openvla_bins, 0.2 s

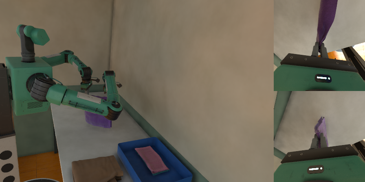R -221 63 1572, -7 87 49, -19 47 -86, 8. L -404 35 1599, -8 87 48, -22 46 -86, 8. Base. Camera 889, 11 -94 -32

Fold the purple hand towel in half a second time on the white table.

128 128 128 128 128 128 9 128 128 128 128 128 128 13 128 128 128
